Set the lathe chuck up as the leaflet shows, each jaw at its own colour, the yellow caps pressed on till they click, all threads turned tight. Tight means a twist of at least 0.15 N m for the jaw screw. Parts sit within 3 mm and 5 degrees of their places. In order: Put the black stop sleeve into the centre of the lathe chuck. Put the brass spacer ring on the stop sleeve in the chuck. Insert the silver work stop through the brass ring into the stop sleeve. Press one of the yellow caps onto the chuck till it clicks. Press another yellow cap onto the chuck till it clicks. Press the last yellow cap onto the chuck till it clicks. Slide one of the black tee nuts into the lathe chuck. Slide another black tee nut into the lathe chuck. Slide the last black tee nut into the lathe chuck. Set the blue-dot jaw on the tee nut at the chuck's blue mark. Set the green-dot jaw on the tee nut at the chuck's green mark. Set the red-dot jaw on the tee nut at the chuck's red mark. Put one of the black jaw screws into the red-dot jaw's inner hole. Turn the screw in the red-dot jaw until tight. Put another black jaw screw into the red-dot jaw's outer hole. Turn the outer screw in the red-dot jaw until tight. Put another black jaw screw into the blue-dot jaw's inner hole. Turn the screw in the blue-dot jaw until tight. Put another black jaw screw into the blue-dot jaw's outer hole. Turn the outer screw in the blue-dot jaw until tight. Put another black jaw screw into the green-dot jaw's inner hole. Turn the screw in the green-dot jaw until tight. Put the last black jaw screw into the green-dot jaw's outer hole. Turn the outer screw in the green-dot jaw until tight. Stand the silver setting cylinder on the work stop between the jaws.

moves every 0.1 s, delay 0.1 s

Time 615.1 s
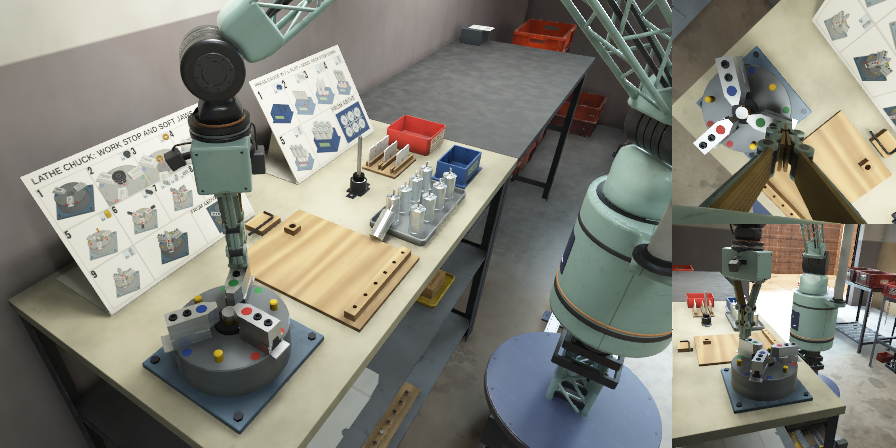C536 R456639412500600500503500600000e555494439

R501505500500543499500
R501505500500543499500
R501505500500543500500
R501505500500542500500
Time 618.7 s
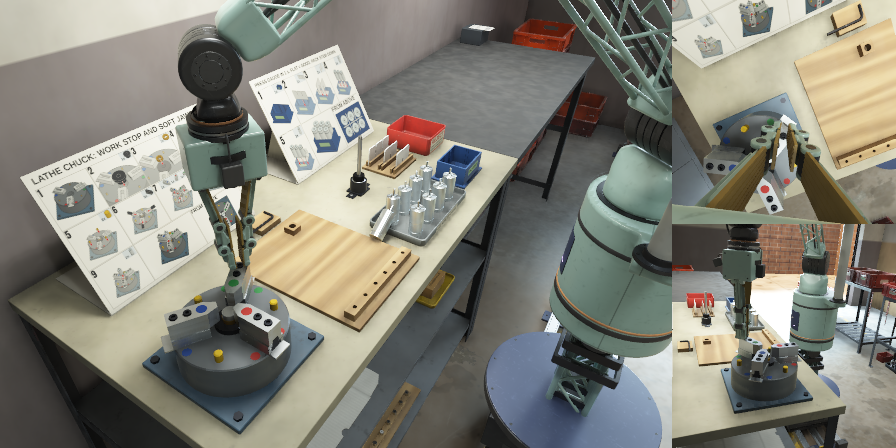C536 R456639415500600500596501527012e554494440

R503503500500540499500
R502503500500526499500
hold
hold
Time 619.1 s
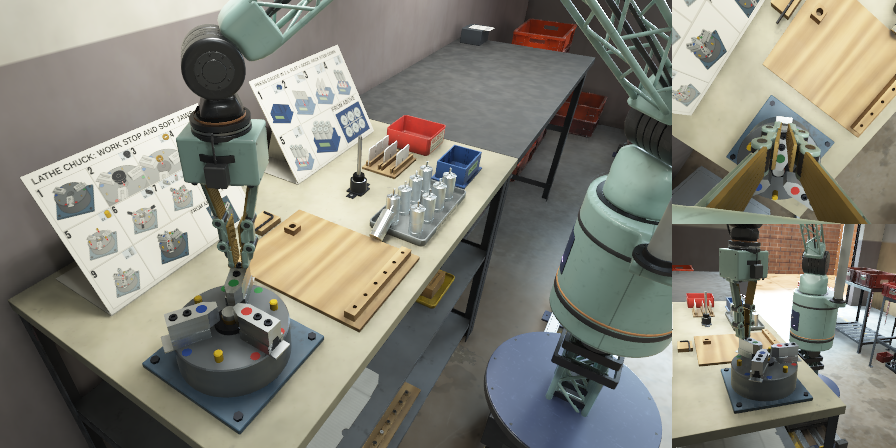C536 R457639415500600500599500490010e554494440

hold
R502503499501517500500
R503503499501534500500
R503503499500536500500
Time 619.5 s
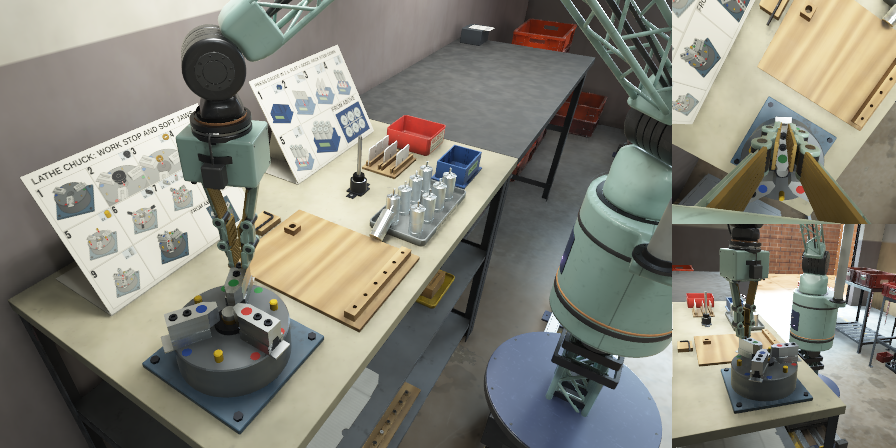C536 R457639414499600501594501467010e555493440

R502503499499521499500
hold
R500503500
hold
